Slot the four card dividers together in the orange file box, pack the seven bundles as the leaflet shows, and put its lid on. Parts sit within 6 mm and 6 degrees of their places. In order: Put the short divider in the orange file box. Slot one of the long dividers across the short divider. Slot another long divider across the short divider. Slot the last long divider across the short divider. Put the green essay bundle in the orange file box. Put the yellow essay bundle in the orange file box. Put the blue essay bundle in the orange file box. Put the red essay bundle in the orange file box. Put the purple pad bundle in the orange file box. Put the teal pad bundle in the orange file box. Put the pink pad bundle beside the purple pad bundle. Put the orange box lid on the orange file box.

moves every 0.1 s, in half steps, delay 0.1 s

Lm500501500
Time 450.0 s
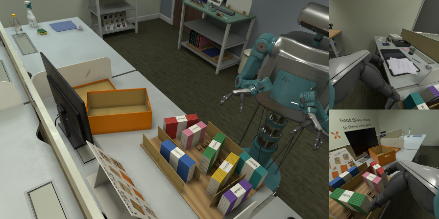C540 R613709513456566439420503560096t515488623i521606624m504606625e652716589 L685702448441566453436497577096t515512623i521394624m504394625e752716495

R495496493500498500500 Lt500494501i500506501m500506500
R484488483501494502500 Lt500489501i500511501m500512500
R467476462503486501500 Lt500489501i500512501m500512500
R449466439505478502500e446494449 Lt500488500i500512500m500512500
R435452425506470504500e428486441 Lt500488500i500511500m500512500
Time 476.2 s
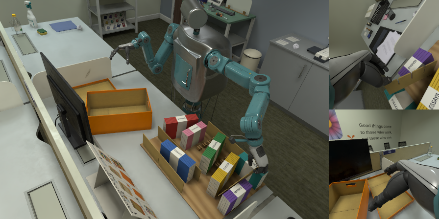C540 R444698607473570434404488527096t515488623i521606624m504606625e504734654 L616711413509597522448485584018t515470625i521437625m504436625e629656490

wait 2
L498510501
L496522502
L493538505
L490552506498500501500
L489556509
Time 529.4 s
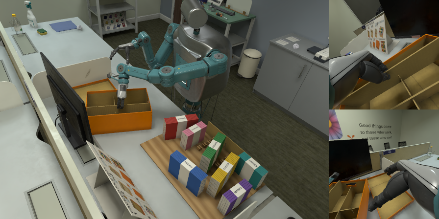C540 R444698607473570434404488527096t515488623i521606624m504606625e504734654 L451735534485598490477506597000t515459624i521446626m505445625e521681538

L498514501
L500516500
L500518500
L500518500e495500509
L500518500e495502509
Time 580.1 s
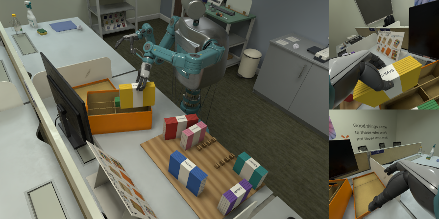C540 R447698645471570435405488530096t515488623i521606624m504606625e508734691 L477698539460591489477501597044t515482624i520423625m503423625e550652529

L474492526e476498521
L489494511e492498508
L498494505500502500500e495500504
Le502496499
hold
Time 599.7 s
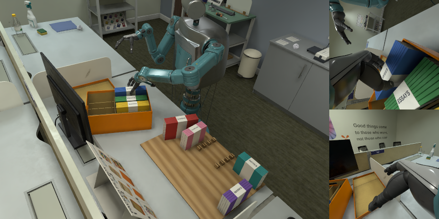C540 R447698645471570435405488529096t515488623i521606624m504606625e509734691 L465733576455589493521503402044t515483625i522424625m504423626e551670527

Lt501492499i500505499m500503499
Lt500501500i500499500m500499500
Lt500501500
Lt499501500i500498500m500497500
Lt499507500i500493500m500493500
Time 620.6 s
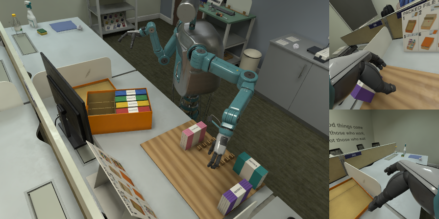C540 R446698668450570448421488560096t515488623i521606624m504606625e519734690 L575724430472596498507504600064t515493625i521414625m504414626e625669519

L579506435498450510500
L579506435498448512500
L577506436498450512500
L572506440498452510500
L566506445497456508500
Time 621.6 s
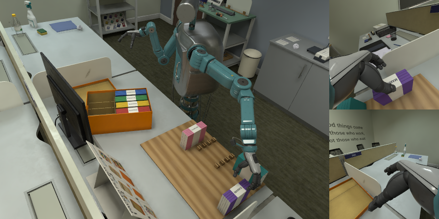C540 R446698668450570448421488560096t515488623i521606624m504606625e519734690 L606726404466591474442502581064t515493625i521414625m504414626e615673509

hold
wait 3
L499514498
L499530498
L497546497500498500500
L498556496
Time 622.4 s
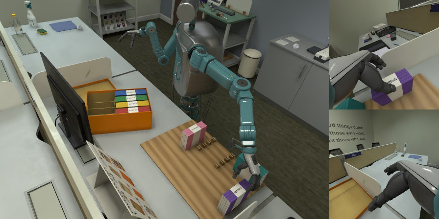C540 R446698668450570448421488560096t515488623i521606624m504606625e519734690 L605729404466591474442502582064t515493625i521414625m504414626e614675508

L499550498
L500538500t500498500i500503500m500503500
L500530500t500496500i500504500m500505500
L500524500
L500514500t500501500i499500500m500501500
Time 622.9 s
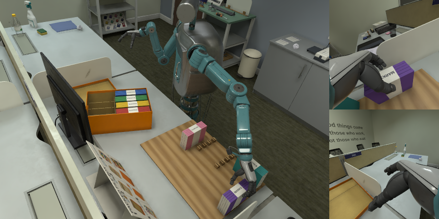C540 R446698668450570448421488560096t515488623i521606624m504606625e519734690 L605741403467591474441502581060t515491625i521416625m504416626e611681507

Lt500495500i500504500m500502499
Lt500499500i500501500m500501500
Lt500497500i500503500m500502500
Lt500490499i500507499m500505499
Lt500496500i500505500m500505500
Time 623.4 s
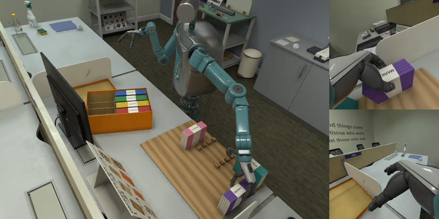C540 R446698668450570448421488560096t515488623i521606624m504606625e519734690 L605743403467591474441502581053t515487625i521420625m504419626e610682507

Lt500496500i500500501m500505500
Lt500495499i500504500m500501500
Lt501485498i499510499m500504499
Lt502477495i499516497m500507498
Lt502477495m500508498
Lt502476495i500517497m500510498
hold
hold
Li499517496m501509498
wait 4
L501500502
hold
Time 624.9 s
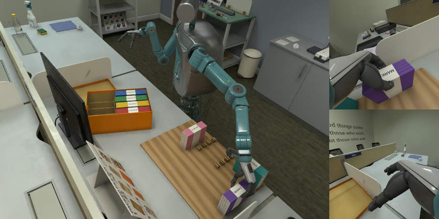C540 R446698668450570448421488560096t515488623i521606624m504606625e519734690 L605743403467591474441502581044t515483624i521424625m504423625e610682507

hold
L503492501
L502480499
L500448500
L498418501
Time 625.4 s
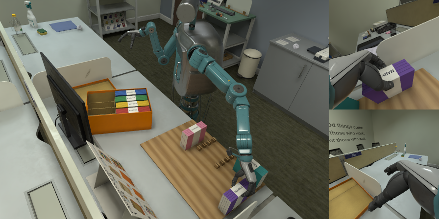C540 R446698667450570448421488560096t515488623i521606624m504606625e519734690 L606740403467591474441502581044t514483625i521424625m504423625e611681507

L501400502
L500400500
L500404500
L499406503
L499406503
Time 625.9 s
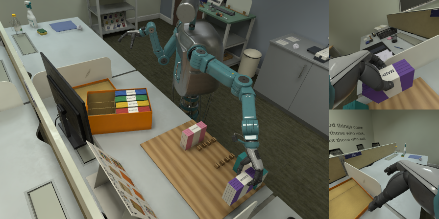C540 R446698668450570448421488560096t515488623i521606624m504606625e519734690 L605714403467591474441502581044t514483625i521424625m504423625e616667509

L493412505
L472432520500502500500
L445456540500504500500
L421478561500506500500
L406490571499506503500t504475494i500516497m500508498
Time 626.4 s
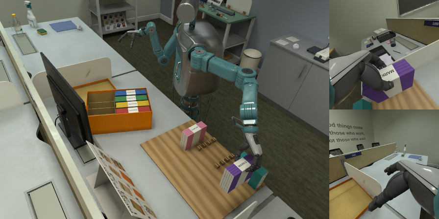C540 R446698668450570448421488560096t515488623i521606624m504606625e519734690 L597699409467591475443502582044t514483624i521424625m504423625e619660512

L401498574501508502500
L399498574501508502500e512496512
L399498574500508500500
L399498574500508500500
L399498574501508502500
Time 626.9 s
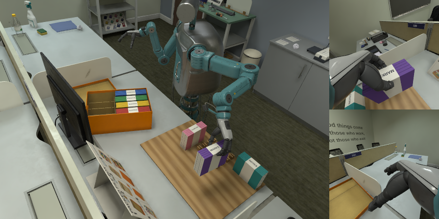C540 R446698668450570448421488560096t515488623i521606624m504606625e519734690 L568700431465591477449503586044t515483624i521424625m504423625e623656517

L397498575501506502500
L399498574501506502500
L399498574503508501500
L399498574502508499500
L399498574500508500500e446510453
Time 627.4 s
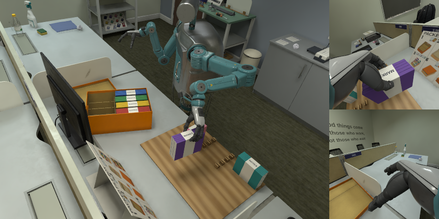C540 R446698668450570448421488560096t515488623i521606624m504606625e519734690 L543700449463591479454502589044t515483624i521424625m504423625e618655512

L399498574500508500500
L399496574501508502500
L399498574500508500500
L399498574500508500500
L399498574500506500500
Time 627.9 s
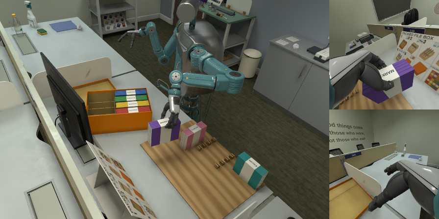C540 R446698668450570448421488560096t515488623i521606624m504606625e519734690 L513701471462591482461502592044t515483624i521424625m504423625e594659496

L399498574501506502500
L399498574500508500500
L399498574500508500500
L399498574500508500500
L399498574501508502500e375522513
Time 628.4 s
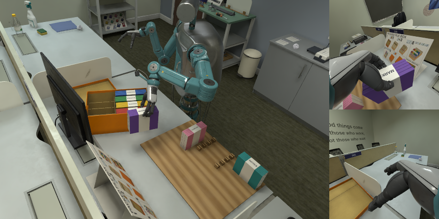C540 R446698668450570449421488560096t515488623i521606624m504606625e519734690 L485701491461591484467502594044t515483624i521424625m504423625e560667490

L399496574501506502500e378502524
L401496575500506500500e384488533
L401496575500508500500e391486541
L401498574500508500500e397494549
L399496574501508502500e403498558
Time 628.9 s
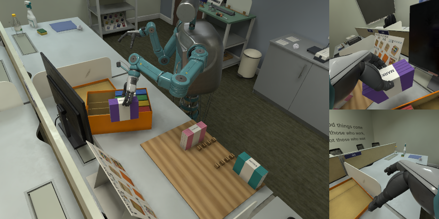C540 R446698668450570448421488560096t515488623i521606624m504606625e519734690 L460702509460591487472502596044t515483624i521424625m504423625e534666497

L401496575499508503500e406498567
L401496575499508503500e415496572
L402498573501508502500e422496578
L410496565501506502500e431494580
L426496557501506502500e445494572
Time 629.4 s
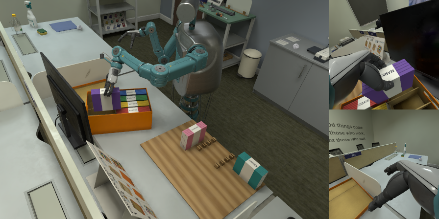C540 R446698668450570448421488560096t515488623i521606624m504606625e519734690 L431702530460591490478501598044t515483624i521424625m504423625e505665520

L449496538e465496551
L472496522e482498529
L488496507498502501500e493498514
Le499498503
L500496500
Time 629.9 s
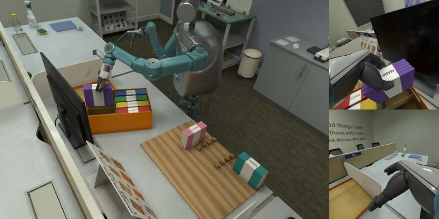C540 R446698668450570448421488560096t515488623i521606624m504606625e519734690 L423702536459591490481502598044t515483624i521424625m504423625e500665529

L500496500501500502500
hold
hold
L503496501
hold
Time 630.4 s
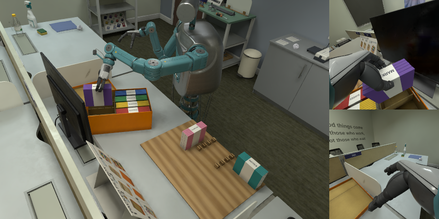C540 R446698668450570448421488560096t515488623i521606624m504606625e519734690 L423702536459590491481501598044t515483624i521424625m504423625e500665529

hold
hold
L503504503501500497500
L506516504502500495500
L503530503501500497500
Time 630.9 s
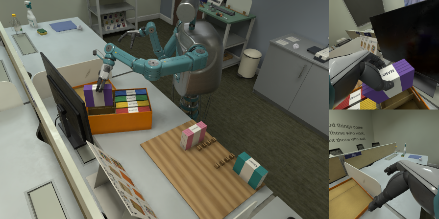C540 R446698668450570448421488560096t515488623i521606624m504606625e519734690 L423703536460591491481501598044t515483624i521424625m504423625e500665529

L503540501499500503500
L504550500498500505500
L504552500497500508500
L503548501e505522496
L503542501e503516501
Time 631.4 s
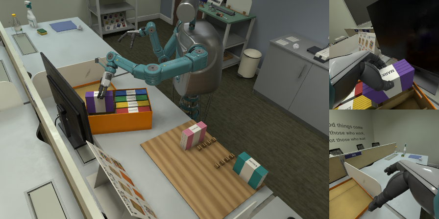C540 R446698668450570448421488560096t515488623i521606624m504606625e519734690 L424717536457590490481502598044t515483624i521424625m504423625e501672528

L501548502502500499500e502520504
L501558502501500497500e498528510
L500566500500500496500e497530514
L500566500500500496500e498530516
L500558500500500496500e498528516
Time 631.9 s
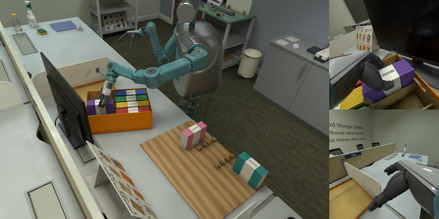C540 R446698668450570448421488560096t515488623i521606624m504606625e519734690 L424733536459591491481501598044t515483624i521424625m504423625e501679530

L502550499e497524514
L501534502501500497500e498514512
L501518502
hold
hold
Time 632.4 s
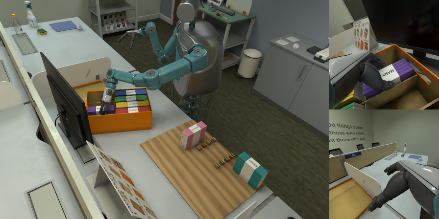C540 R446698668450570448421488560096t515488623i521606624m504606625e519734690 L424744536462592491480501598044t515483624i521424625m504423625e500685534

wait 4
L502494499
hold
hold
hold
L500498500t503481497i500512498m500507499
Lt501494499i500504499m500502499
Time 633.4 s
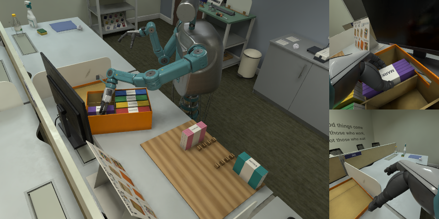C540 R446698668450570448421488560096t515488623i521606624m504606625e519734690 L424744536462592491480501598044t515483624i521424625m504423625e500685534

Lt500501500i500499500m500499500
Lt500501500i500499500
Lt500501500i500498500m500498500
L501500502t500502500i500498500m500498500
Lt500505500i500496500m500495500
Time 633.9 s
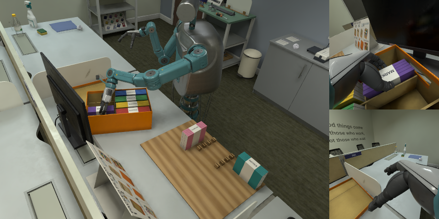C540 R446698668450570448421488560096t515488623i521606624m504606625e519734690 L424743536461592491480501598049t515485625i521421626m504421626e500685534

Lt500504500m500496500
Li500498500m500498500
Lm500501500
Li500501500
Lt500499500
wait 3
L500488500
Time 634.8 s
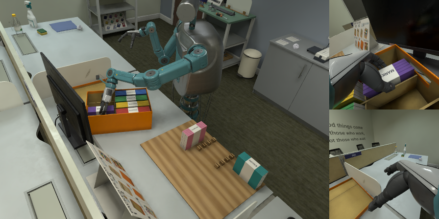C540 R446698668450570448421488560096t515488623i521606624m504606625e519734690 L424744536461592491481501598055t515488625i521418626m504418626e500685534

L500472500
L500446500
L502430499
L506430498503502501500
L512442493506504500500t500503500i500497500m500497500e512468467
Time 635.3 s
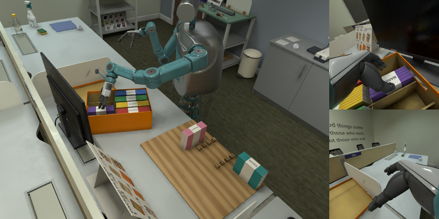C540 R446698668450570448421488560096t515488623i521606624m504606625e519734690 L424731536461592491481501598055t515488625i521418626m504418626e500680531

L531462481511508500500t500505500i500495500m500496500e529476445
L555480471515512500500e553486420
L581486460517514499500e579490403
L599482452517514499500e597490399
L609482449520510501500e611488407
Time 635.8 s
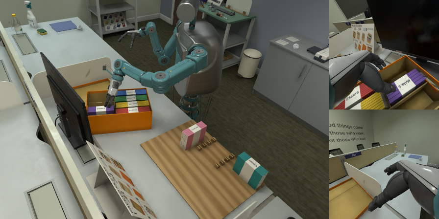C540 R446698668450570448421488560096t515488623i521606624m504606625e519734690 L438723530460592506490490599064t515493625i521414626m504414626e512675514

L612484447522504500500e620484418
L614482446522496500500
L614484446522490500500
L614486446524484501500
L614488446524480501500
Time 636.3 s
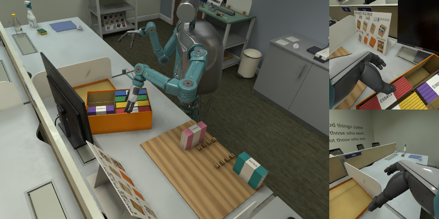C540 R446698668450570448421488560096t515488623i521606624m504606625e519734690 L468718516458588522489471595064t515493625i521414626m504414626e544671494

L617490447524476501500
L617492447522472500500
L615492448522466500500
L615494448522462500500e631476528
L616496450521460498500e622484538
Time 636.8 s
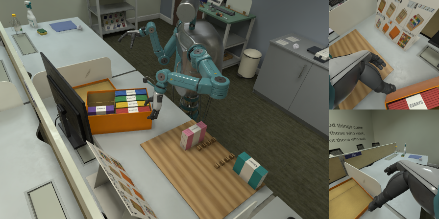C540 R446698668450570448421488560096t515488623i521606624m504606625e519734690 L499715503450582528466452581064t515493625i521414626m504414626e581662492

L615498453517458495500
L614498451516456491500
L614498451516454491500
L612500452513452490500e568490550
L609502455512452486500e555492544
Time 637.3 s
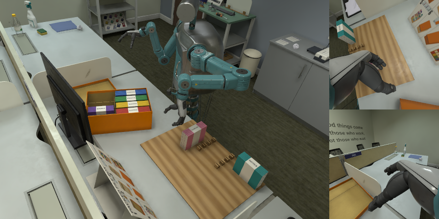C540 R446698668450570448421488560096t515488623i521606624m504606625e520734690 L529714489444581519436443552064t515493625i521414626m504414626e609657504

L607502456511452485500e542488539
L605502455508452484500e532484535
L603504455508452482500e522482528
L603504455507454480500e515482520
L603506455504454479500e511482515
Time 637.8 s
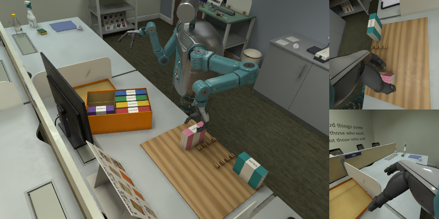C540 R446698668450570448421488560096t515488623i521606624m504606625e519734690 L558715476451587502414451513064t515493625i521414626m504414626e621654515

L605508455502454478500e506484510
L605510455501454476500e500486504
L606512452498456475500e495486498
L606514452496458474500e491488493
L606516452493462473500e489494489
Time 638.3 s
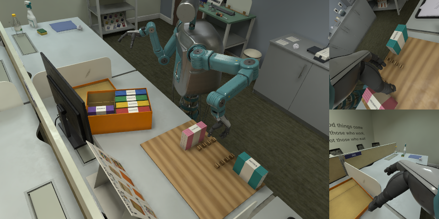C540 R446698668450570448421488560096t515488623i521606624m504606625e519734690 L590719462475596486409472470064t515493625i521414626m504414626e622649517

L606518452492466471500
L606518452492468471500
L603520451490472470500
L601522452487478469500
L593520457488484470500
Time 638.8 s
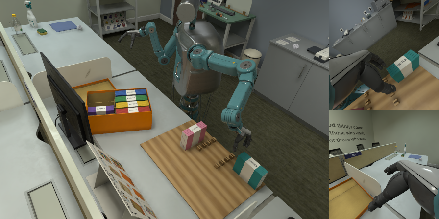C540 R446698668450570448421488560096t515488623i521606624m504606625e519734690 L617724450503597476415490448064t515493625i521414626m504414626e618650513

L578516463489488472500
L552512474492492480500
L528508484495496487500
L511504491
L505502496
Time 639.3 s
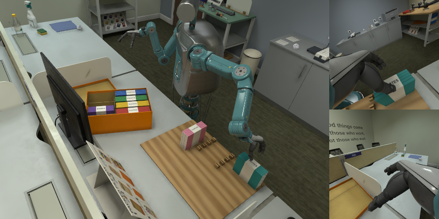C540 R446698668450570448421488560096t515488623i521606624m504606625e519734690 L634727443523593471420502441064t515493625i521414626m504414626e612654507

hold
hold
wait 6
L500502500
hold
hold
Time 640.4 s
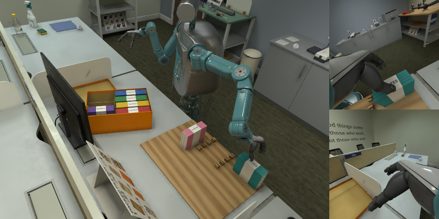C540 R446698668450570448421488560096t515488623i521606624m504606625e519734690 L634727443523593471419502441064t515493625i521414626m504414626e612654507

hold
L498512501
L497528499
L497544497
L497554497
L497548499
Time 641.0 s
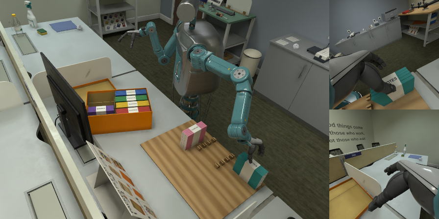C540 R446698668450570448421488560096t515488623i521606624m504606625e519734690 L634734442523593471419502441064t515493625i521414626m504414626e610659505

L498538501t500498500i500502500m500503500
L501528502t500495500i500504500m500504500
L500522500i500504500m500504500
L500514500t500498500i500501500m500501500
Lt500491499i500506499m500504499
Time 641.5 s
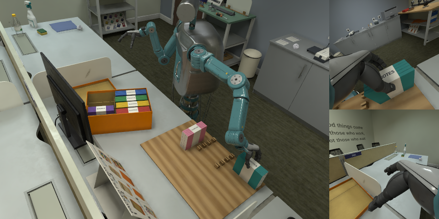C540 R446698668450570448421488560096t515488623i521606624m504606625e519734690 L633742442523593471419502441057t515489625i521417626m504418626e608663503

Lt500499500i500501500m500501500
Lt500492499i500506499m500504499
Lt501486498i500510499m500506499
Lt501477496i499516498m500510498
hold
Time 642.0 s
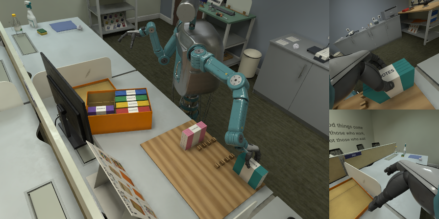C540 R446698668450570448421488560096t515488623i521606624m504606625e519734690 L633743442523593471419502441047t515483624i521422625m504422625e608663503

Lt502477495i499515498m500509499
Lt502476495
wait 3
L500492500
L500478500
L500448500
L501418502
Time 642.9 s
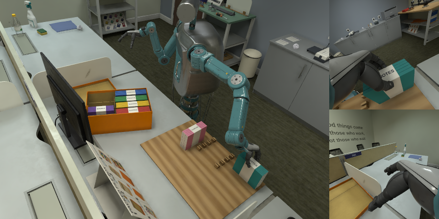C540 R446698667450570448421488560096t515488623i521606624m504606625e519734690 L633740442523593471419502441044t515483624i521424625m503423626e609662503

L501400502
L501400502e520458522
L500404500e515462520
L500406500
L496408502500502500500
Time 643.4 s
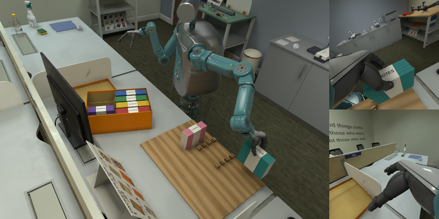C540 R446698668450570448421488560096t515488623i521606624m504606625e519734690 L633716442523593471419502441044t514483624i521424625m503423626e613651508

L488414503500506500500
L466436501497516499500
L439460499498530501500
L416482496500542500500
L403492497500550500500
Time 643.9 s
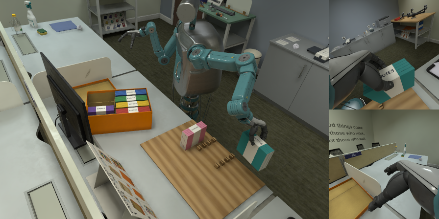C540 R446698668450570448421488560096t515488623i521606624m504606625e519734690 L621700442517593466409502459044t514483624i521424625m503423626e614640513

L397498497500552500500
L397498497500552500500
L397498497501552502500
L397498497501552502500
L396496500500552500500
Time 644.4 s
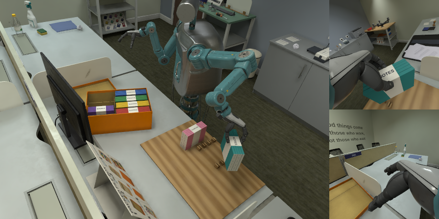C540 R446698668450570448421488560096t515488623i521606624m504606625e519734690 L596700440501593462400502502044t514483624i521424625m503423626e614637514

L393496503500550500500
L391498508501548502500
L390498511501548502500
L388496516501546502500
L384496522500544500500e477516475
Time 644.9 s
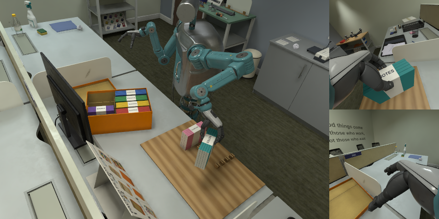C540 R446698668450570448421488560096t515488623i521606624m504606625e519734690 L566700442484593466411502546044t514483624i521424625m503423626e609638510

L381498527500542500500
L381498532499542503500
L383496535499540503500
L382496540501536502500
L384498544500534500500
